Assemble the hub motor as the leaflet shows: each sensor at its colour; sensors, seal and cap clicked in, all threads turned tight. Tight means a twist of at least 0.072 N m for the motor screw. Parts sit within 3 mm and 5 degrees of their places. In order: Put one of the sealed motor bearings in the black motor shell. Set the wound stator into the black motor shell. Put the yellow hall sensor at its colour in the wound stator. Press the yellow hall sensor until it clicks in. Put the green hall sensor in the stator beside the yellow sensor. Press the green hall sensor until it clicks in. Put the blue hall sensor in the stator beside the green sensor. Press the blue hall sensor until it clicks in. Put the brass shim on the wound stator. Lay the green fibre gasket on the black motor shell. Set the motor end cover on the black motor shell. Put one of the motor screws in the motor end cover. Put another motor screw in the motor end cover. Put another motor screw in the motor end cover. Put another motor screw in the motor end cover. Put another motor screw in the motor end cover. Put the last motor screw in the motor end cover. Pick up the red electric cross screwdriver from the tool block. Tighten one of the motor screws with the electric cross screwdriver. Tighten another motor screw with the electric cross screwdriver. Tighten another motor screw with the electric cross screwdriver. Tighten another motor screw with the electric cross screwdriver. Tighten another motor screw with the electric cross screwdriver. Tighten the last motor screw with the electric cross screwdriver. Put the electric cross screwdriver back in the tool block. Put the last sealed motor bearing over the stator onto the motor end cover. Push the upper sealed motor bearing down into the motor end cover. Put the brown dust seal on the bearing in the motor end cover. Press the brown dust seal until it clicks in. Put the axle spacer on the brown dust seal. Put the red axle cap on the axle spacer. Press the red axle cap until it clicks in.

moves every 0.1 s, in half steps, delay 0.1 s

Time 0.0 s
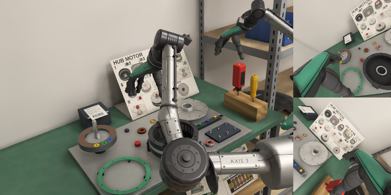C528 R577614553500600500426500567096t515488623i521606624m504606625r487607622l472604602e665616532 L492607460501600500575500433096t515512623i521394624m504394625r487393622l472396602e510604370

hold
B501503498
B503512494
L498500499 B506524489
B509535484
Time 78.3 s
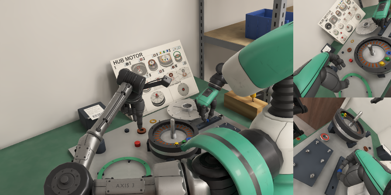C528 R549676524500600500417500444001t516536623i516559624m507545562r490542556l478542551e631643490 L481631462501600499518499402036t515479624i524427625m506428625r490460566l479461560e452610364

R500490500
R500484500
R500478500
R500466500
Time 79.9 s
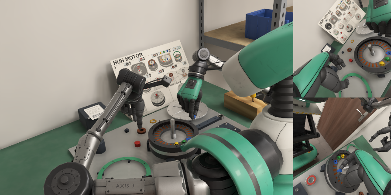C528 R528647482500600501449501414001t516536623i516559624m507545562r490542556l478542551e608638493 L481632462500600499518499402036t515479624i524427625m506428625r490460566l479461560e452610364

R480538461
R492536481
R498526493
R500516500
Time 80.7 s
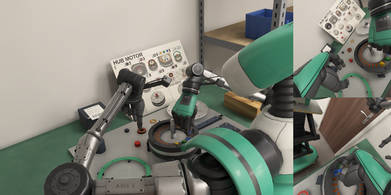C528 R524655474500600500451500413001t516536623i516559624m507545562r490542556l478542551e607643491 L481631462501600499518499402036t515479624i524427625m506428625r490460566l479461560e452610364

hold
hold
R500504500502500501500
R500510497t499507499i501492498r500501500
R500510497
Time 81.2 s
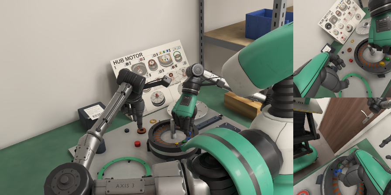C528 R524657474499600500451500413001t515535623i516558624m507545562r490543556l478542551e608643491 L481632462501600499518499402036t515479624i524427625m506428625r490460566l479461560e452610364

R500506500
R500506500t501510497i502491497
R500506500
R500506500
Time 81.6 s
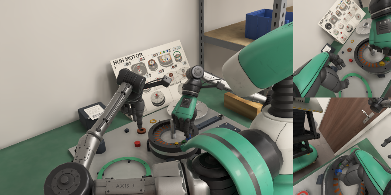C528 R524658474499600500451500413001t514536624i517558625m507545562r490543556l478542551e608644490 L481632462501600499518499402036t515479624i524427625m506428625r490460566l479461560e452610364

R500506500
R500506500
R500504500
hold
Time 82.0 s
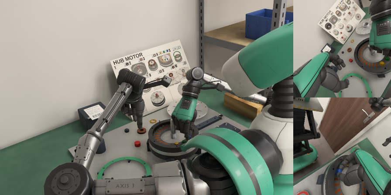C528 R523659474499600500451500413001t514536624i517558625m507545562r490543556l478542551e608645490 L481631462501600499518499402036t515479624i524427625m506428625r490460566l479461560e452610364

hold
R501502498t501507498i500493498
Rt500502499i500498499
R502500501t500499500i500501500
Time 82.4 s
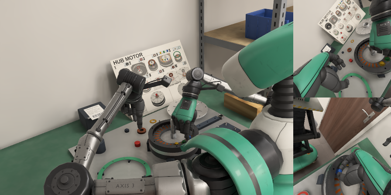C528 R524660474499600500451500413001t514535624i516559625m507545562r490543556l478542551e608645490 L481632462501600499518499402036t515479624i524427625m506428625r490460566l479461560e452610364

Rt500499500
R500496500t500498500i500502500
R500494500t500498500i500502500
R500488500t500498500i500503500
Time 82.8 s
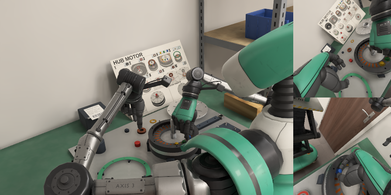C528 R524659474499600500451500413005t514533624i516561625m507545562r490543556l478542551e608644490 L481631462501600499518499402036t515479624i524427625m506428625r490460566l479461560e452610364

R500482500t501497500m500500502r500499502l500499501
R501484498t501497500i499502500m500498507r500499504l501498505
Rm500499509r500497505l500499504
Ri499501501m500499508r500498506l501499506
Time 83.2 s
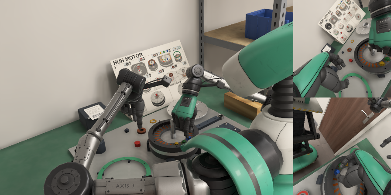C528 R524656474499600500451500413008t515530624i516564625m507543568r490541560l478540554e608643491 L481631462501600499518499402036t515479624i524427625m506428625r490460566l479461560e452610364

Rt500499501i499501501r500500504
R500500500500500503500t500502500i500499500m500500503r500500505l501499504
R503502503507500511500t500504501i500494500
R507504504510500519500t500505500
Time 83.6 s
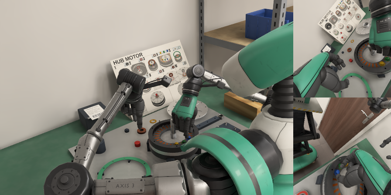C528 R524657475494600503451500413005t515532625i515562626m507543574r490540566l479539559e609644490 L481632462501600499518499402036t515479624i524427625m506428625r490460566l479461560e452610364

R507502504509500515500t500505500i500495500
Rt500505500i501494500
Rt500505500i501494500
Rt500505500i501494500
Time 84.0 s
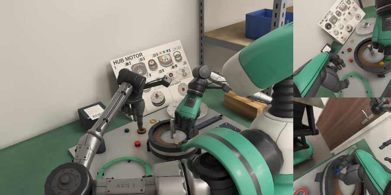C528 R524657475489599506451500413000t515537625i516556626m507543574r490540566l479539559e613645490 L481631462500600499518499402036t515479624i524427625m506428625r490460566l479461560e452610364

R498502499t500505500i501495500
R500508500
R500512500t501506498i501492498r500500499
R499514502t501508497i501490497m500500498r500500497l500501498
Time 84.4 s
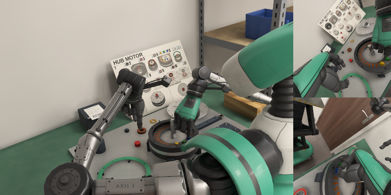C528 R524658475489599506451500413000t515541625i517552626m507543574r490540566l479539559e613646490 L481631462500600499518499402036t515479624i524427625m506428625r490460566l479461560e452610364

R499516502t501508497i502490497m500500497l500500498
R497514503t501510496i502489496m500500497r500500497l500500497
R499514504t501511496i502489496m500500497r500500497l500500498
R497516503t501512496i501488496m500500497l500501498
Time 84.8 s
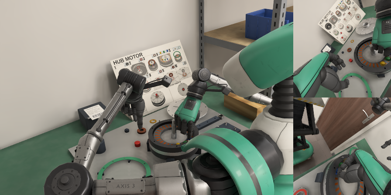C528 R524659475489599506451500413000t515540624i518550625m507543570r490540562l479539556e613646490 L481631461500600499518499402036t515479624i524427625m506428625r490460566l479461560e452610364

R497518503t501513495i501487495r500501498l500501498
R498518506t501515495i501486495m500501498
R498518506t502516494i503486494m500501498r499501498l500501498
R498520506t502517494i503485494m500501498
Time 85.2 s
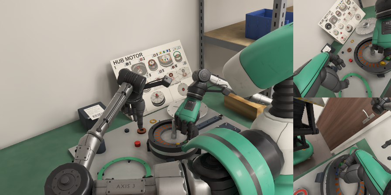C528 R524660475489599506451500413000t515540624i517549625m507544566r490541559l478541553e613646489 L481631461500600499518499402036t515479624i524427625m506428625r490460566l479461560e452610364

Rt502518493i503484493m500500498r500501498
Rt502519492i503483492m500500498r500501498l500500499
Rt503521492i504482492
Rt503521491i504480491m500501498r500501498l500501499
R498516506t503521491
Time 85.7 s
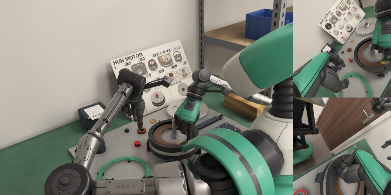C528 R524660475489599506451500413000t514540624i517549625m507544564r490542557l478541552e613646489 L481631461500600499518499402036t515479624i524427625m506428625r490460566l479461560e452611364

R498494506t502514494i502488494m500500501r500500501l501500501
R498470506t502500498i500503499m500499507r500500504l501498504
R499458504t501491500i498513500m500500508r500496506l501498506
R500460500t501489501i499513500r500498507l500499503
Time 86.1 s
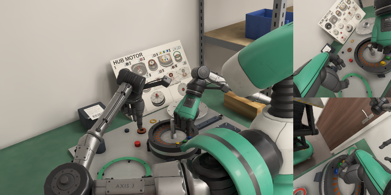C528 R523655476490599506451500413000t515539623i517553624m507544570r490541561l479540556e611644491 L480632462501600499518499402036t515479624i524427625m506428625r490460566l479461560e452611364

R501476498i499511501m500500502l500500502
Rm499500502r500500502l500500502
Rr500500501
Rm500500501
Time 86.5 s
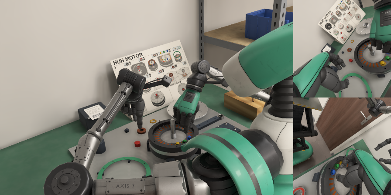C528 R524652475490599506451500413009t515530624i516564625m506545573r490540566l478540559e610643491 L481631462500600499518499402036t515479624i524427625m506428625r490460566l479461560e452610364

Rm500499501l500499501
hold
R501496498t500501500i500499500
R503494497498500496500
R501498496495500491500
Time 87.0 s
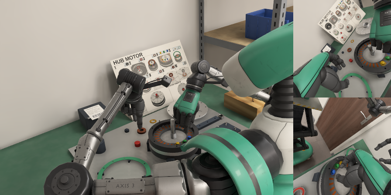C528 R524652475490599506451500413009t515530624i516564625m506544574r490540566l478539560e610643491 L481631462500600499518499402036t515479624i524427625m506428625r490460566l479461560e452610364

R500512497491500485500
R498520499491500485500
R499520502
R500516500
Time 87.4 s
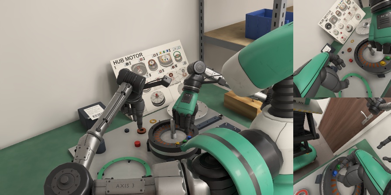C528 R524654475499600500451500413008t515531624i516563625m506544574r490540566l478539560e607643491 L481632462501600499518499402036t515479624i524427625m506428625r490460566l479461560e452610364

hold
hold
hold
R500510500498500499500
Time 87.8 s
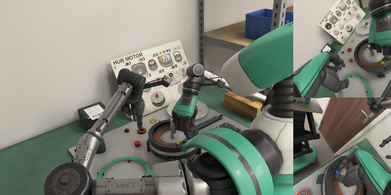C528 R524656475499600500451500413008t515531624i516563625m506544574r490540566l478539560e608643491 L481631462500600499518499402036t515479624i524427625m506428625r490460566l479461560e452610364

R502520501
R502522501
R500518500
hold
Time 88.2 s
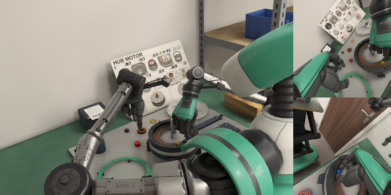C528 R524660475500600500451500413008t515531624i516563625m506544574r490540566l478539560e609645490 L481631462501600499518499402036t515479624i524427625m506428625r490460566l479461560e452610364

R500504500i499500500
Ri499501500
hold
R500500500500498497500t500502500i500498500
Rt499505500i500496500
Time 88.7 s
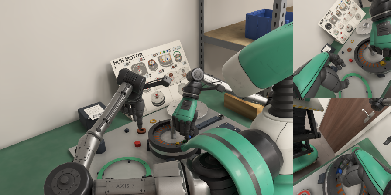C528 R524660475500600500451500413007t515531624i515563625m506544574r490540566l478539560e608645490 L481631462500600499518499402036t515479624i524427625m506428625r490460566l479461560e452610364

R499500502500500500500t500505500
Rt500505500i501495500
Rt500503499i500498499
Rt500508497i501492497m500500498r500501499l501501498
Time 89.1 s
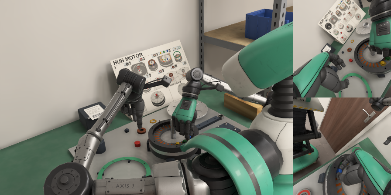C528 R524660475501600500451500413002t515535625i516559626m506544574r490540566l478539560e608645490 L481631462500600499518499402036t515479624i524427625m506428625r490460566l479461560e452610364

Rt500509497i501491497m500500497r500500497
Rt501511497i502490497m500500497l501500497
Rt501512496i502489496m500500497r500500497l500500498
Rt501513496i502488496m500500497r500500497l500500498
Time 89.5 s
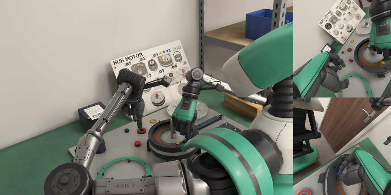C528 R524660475501600500451500413000t516536624i516558625m506544571r490540563l479539557e608645490 L481631462501600499518499402036t515479624i524427625m506428625r490460566l479461560e452610364

Rt501514495i502487495m500500497r500500497l500500498
hold
Rt501516494i502485494m500500497r500500497l501501498
hold
R498500496t501516494m500500497r500501498l500501498
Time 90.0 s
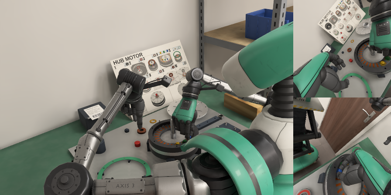C528 R524660475501600500451500413000t516536624i516558625m506544566r490540559l479540554e608645490 L481631462501600499518499402036t515479624i524427625m506428625r490460566l479461560e452610364

hold
R498500496m500500497r499501498l500501498
Rt501514496i502487496m500501498
Rt501512496i502489496m500501498r500501499
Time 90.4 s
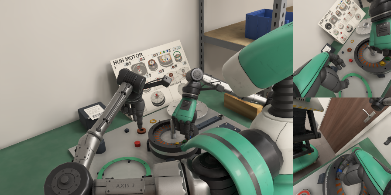C528 R524660475501600500451500413000t516536624i516558625m506544563r490541557l479541552e608645490 L481631462500600499518499402036t515479624i524427625m506428625r490460566l479461560e452610364

Rt500511497i501491497r500502499l500501499
Rt500507498i501494498
R500500497
Rt500510497i501492498
Rt500508497i501494498
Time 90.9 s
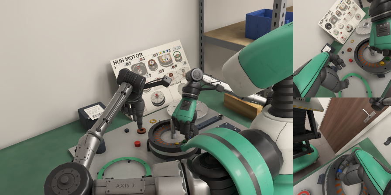C528 R524660474501600500451500413002t516535624i516558625m506545563r490543556l478542551e608645490 L481631462500600499518499402036t515479624i524427625m506428625r490460566l479461560e452610364

R498500499t500509497i501493498m500500501
Rt500511497i501491497
Rt500509497i501494498
Rt500508498
Rt500502499i500498499
R498498499t500499500i500501500
Rt500499500i500501500
R500494500t500499500i500502500
R501476498t500498500i500503500
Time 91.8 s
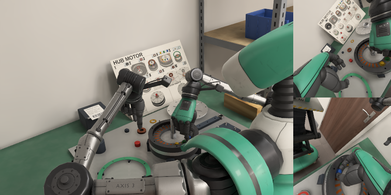C528 R524660474501600500452500413004t516533625i516559625m506545564r490543556l478542551e608645490 L481632462501600499518499402036t515479624i524427625m506428625r490460566l479461560e452610364

R501460498t500498500
R500458500i499502500m500499503r500498502l500499501
R500466500i499502500m500500504r500498506l501497503
R500480500t499499500m500499507r500500505l501498506
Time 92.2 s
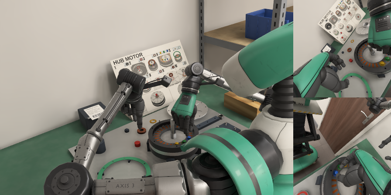C528 R524653474500600500452500413007t516531625i516562625m506545565r490541557l478542551e606642491 L481631462500600499518499402036t515479624i524427625m506428625r490460566l479461560e452610364

Rm500500504r500499503l500499504
Rm500501504r500500502l500500502
Rm500500502r500500502l500500502
Rm500500502r500500502
R500498500m500500502r500500502
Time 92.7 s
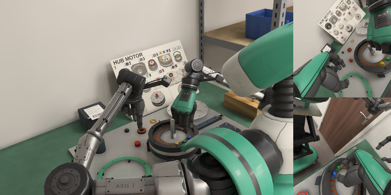C528 R524651474501600500451500413009t515530625i515563625m507544572r490541563l478540558e605641491 L481631462501600499518499402036t515479624i524427625m506428625r490460566l479461560e452610364

Rt500499500i500502501
Rt500490502i499512503
Rt500475502i499527502m500499501r500500501l500500501
Rt500465499i500535498
Rt500468497i501529496r500500502
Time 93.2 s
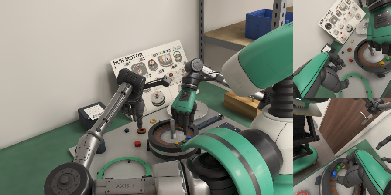C528 R524651474501600500451500413035t515514627i514583628m507544574r490541564l478540558e605641491 L481631462501600499518499402036t515479624i524427625m506428625r490460566l479461560e452610364

Rl501500501
hold
Rl500499501
hold
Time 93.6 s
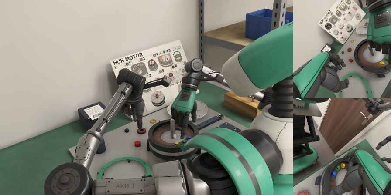C528 R524651474501600500452500413070t515488623i515604624m507544574r490541566l478539560e605641491 L481631462501600499518499402036t515479624i524427625m506428625r490460566l479461560e452610364

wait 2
Rl501500500
hold
R502488501t500511502i500495501
R499468504500502500500t500515501i500489501
R492452516500512500500t500515498i500488500
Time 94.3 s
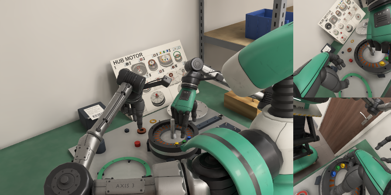C528 R523647475501600500450500413054t515500624i515594627m507544574r490541566l479539560e604640492 L481631462500600499518499402036t515479624i524427625m506428625r490460566l479461560e452610364

R481444533500526497500t500511493
R470456556498542496500t501511486i500492490
R458480577495556496500t501510485i500489483
R455504587494566495500t500505491i501490484
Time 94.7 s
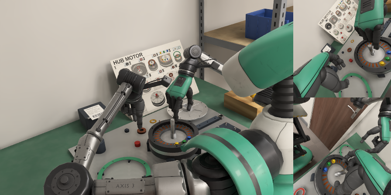C528 R517640485503600497428500430034t516513612i515582617m507544574r490541566l479539560e601634494 L481631462500600499518499402036t515479624i524427625m506428625r490460566l479461560e452610364

R455520587495568496500t500505495i500498493
R458530582495570496500i500497498
R459536578494570498500t500502500i500498500r500500499l500500499
R461542576494570501500t500501499i500499498r500499500l500500499e506504499
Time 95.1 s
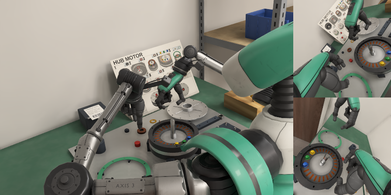C528 R508645503503599490403501474027t516518607i516577609m507544574r490541566l479539560e601633494 L481631462500600499518499402036t515479624i524427625m506428625r490460566l479461560e452610364

R462546575494572501500t500502499i500500499
R463550576494572501500t500501499i500499499l500500501
R462556575494570501500
R459562578496568502500i500499500
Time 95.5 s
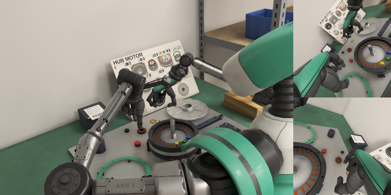C528 R500655519497599484403501525026t516519606i516576607m507544574r490540566l479539560e599635493 L481632462500600499518499402036t515479624i524427625m506428625r490460566l479461560e452610364

R460568581496566505500
R462568575497550503500
R468564561500528503500
R476552542
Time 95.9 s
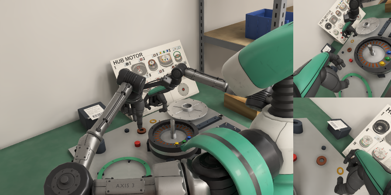C528 R491669534489598483418501557026t516519606i516576607m507544574r490540566l479539560e591635490 L481632462500600499518499402036t515479624i524427625m506428625r490460566l479461560e452610364

R488542524
R495526509
R500512503
hold
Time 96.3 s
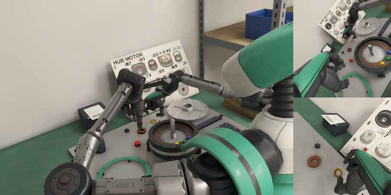C528 R490675538489598485419500558026t516519606i516576607m507544574r490540566l479539560e587635488 L481631462500600499518499402036t515479624i524427625m506428625r490460566l479461560e452610364

hold
hold
R498520499
R498538499498502499500
R498542499
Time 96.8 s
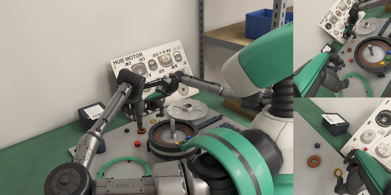C528 R490679538489598484419500558026t516519606i516576607m507544574r490540566l479539560e587637487 L481632462500600499518499402036t515479624i524427625m506428625r490460566l479461560e452610364

R497534500
R500520500
hold
hold
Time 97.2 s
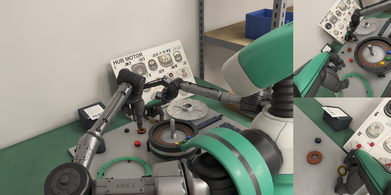C528 R489683538489598484419501559026t516519606i516575607m507544574r490540566l479539560e586638486 L481631462501600499518499402036t515479624i524427625m506428625r490460566l479461560e452610364

Rt500499500
R500502500
hold
Rt501499501i500500501
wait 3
Rt500503500i500497500
Rt500505500i500495500
hold
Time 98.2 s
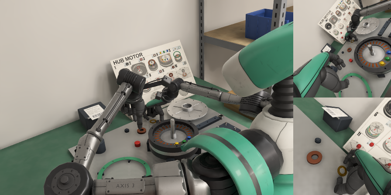C528 R489683538489598484419500559024t517519607i516574608m507544574r490540566l479539560e586638486 L481631462501600499518499402036t515479624i524427625m506428625r490460566l479461560e452610364

Ri501495500
Ri501495500
Ri501495500
Rt500503500i500495500
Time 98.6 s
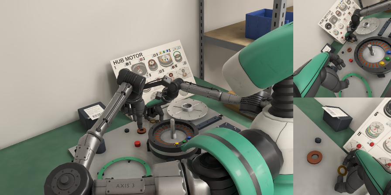C528 R489683538489598484419501559018t517523606i518567608m507544574r490540566l479539560e586638486 L481631462500600499518499402036t515479624i524427625m506428625r490460566l479461560e452610364

Rt500504500i500495500
Rt500502500i499500500
Rt500502499i500498499r500501499l500500499
Rt500504498i501496498m500500497r500500497l501500497
